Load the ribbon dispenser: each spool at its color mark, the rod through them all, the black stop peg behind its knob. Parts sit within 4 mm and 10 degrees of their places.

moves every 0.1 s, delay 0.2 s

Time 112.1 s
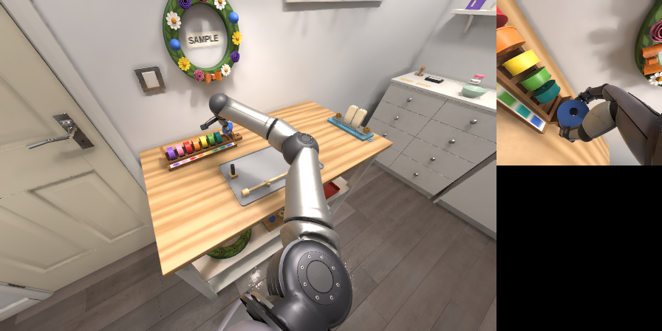C544 R477600414529593522459492591049t512507605i520569605m505570605r491536547e533569338 E450545

R487521517504490481500
R491524511503493487500
R495522506
R498515502
hold
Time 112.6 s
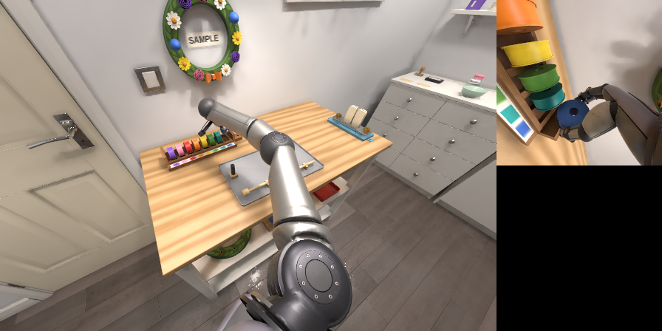C544 R473607421546584530447499585049t512507605i520569605m505570605r491536547e521570338 E450545

hold
hold
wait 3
R501498498
hold
R501497498
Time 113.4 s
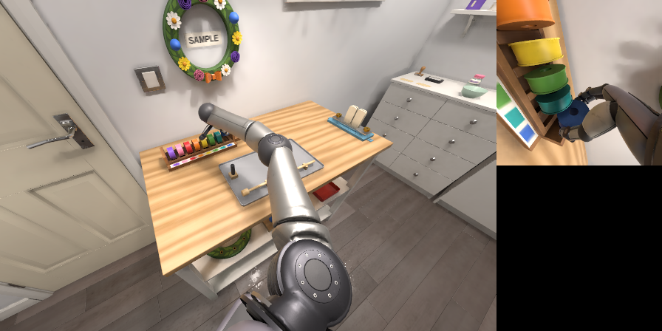C544 R473609421546584530447499585049t512507605i520569605m505570605r491536547e521571338 E450545

R501498498
hold
hold
hold
R500503499500500499500
R500507498501500498500
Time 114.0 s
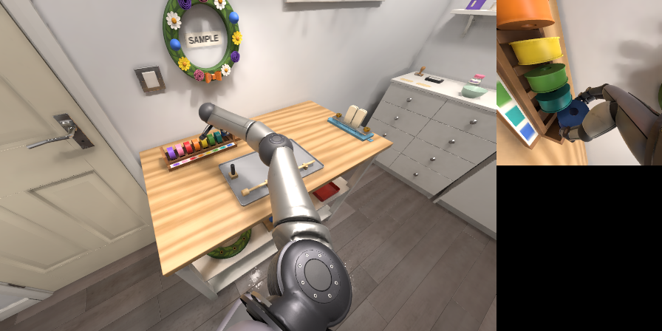C544 R473609421546584530447499585049t512507605i520569605m505570605r491536547e521571338 E450545

R499510498
R500509499501500498500
R501507500
R502505500
R503503500
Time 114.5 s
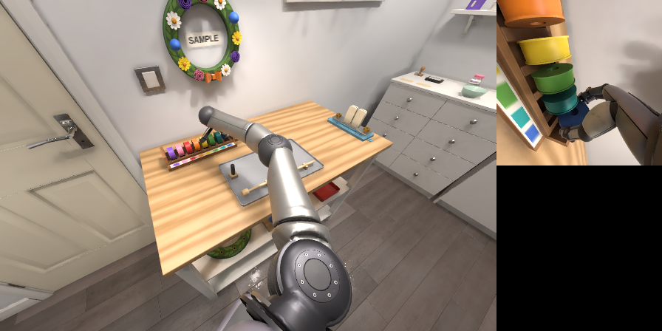C544 R473613421548582531447499585049t512507605i520569605m505570605r491536547e521572338 E450545

R503502500
R501503499503500496500
R498506497505500492500
R495508496508500487500e490507499
R494509495509500486500t500513499i500493500m500493499
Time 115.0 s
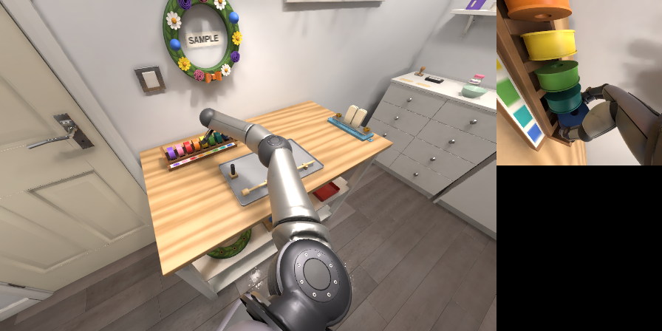C544 R473614421552579533447499585049t513508605i520569605m505570605r491536547e520572338 E450545

R495506496507500489500t500504500i500498500m500498500
R497503497505500493500t500499500i500501500m500501500
Rt500498500i500502500m500502500
Rt500497500i500503500m500503500
Rt500496500i500504500m500504500
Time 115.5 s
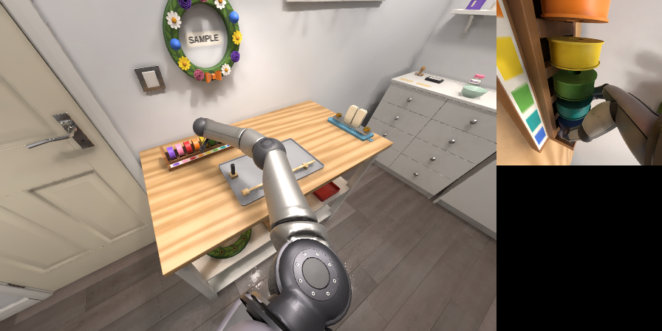C544 R472616421560570539447499585054t512505605i520571605m506572606r491536547e517574338 E450545

R500499499500500500500t500495500i500507500m500506500r500499504
Rt500497500
Rr501499505
Rr501499504
Rr500499504
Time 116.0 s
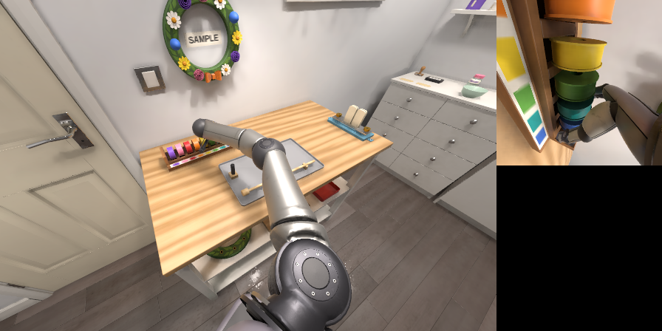C544 R472616421561569539447499585065t512501605i520578606m506578606r491535551e517574338 E450545

hold
hold
R500493499
R500485499
R500471499
R500462498
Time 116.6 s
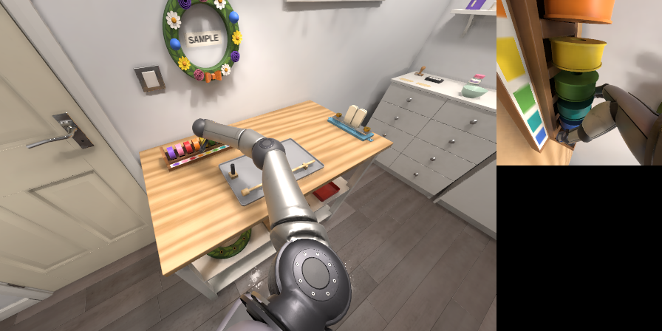C544 R472615421561569539447499585065t512501605i520578606m506578606r491534555e517573338 E450545

R500461498
R500468498
R500479499
hold
hold
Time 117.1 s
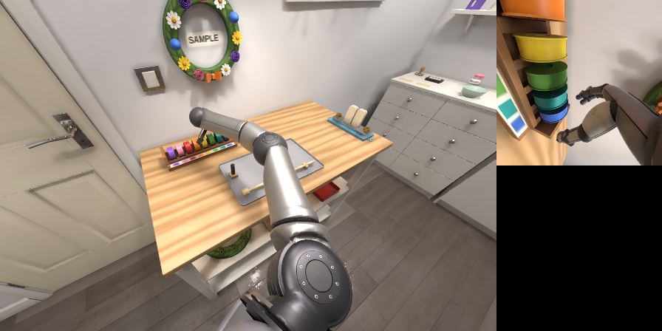C544 R472603421560570539447499585065t512501605i520578606m506578606r491534555e517568338 E450545

hold
hold
hold
B498494500
B494484500
B490472500
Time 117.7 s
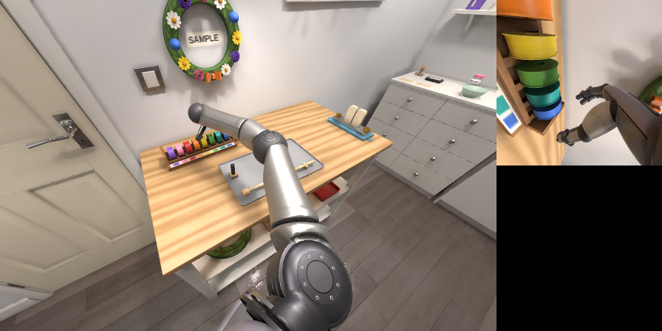C544 R472601421561569539447499585065t512501605i520578606m506578606r491534555e518568338 E450545

B486461500
B483452500
B480445500
B478440500
B477436500
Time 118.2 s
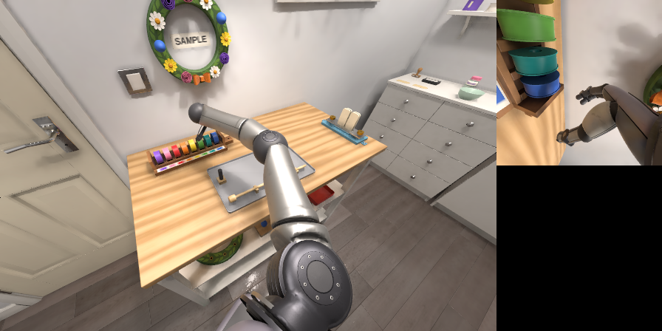C545 R479601421561569538448499586065t512501605i520578606m506578606r491534555e522567337 E450545

B477435499
B477437499
B478442500
B481448500
B484456500
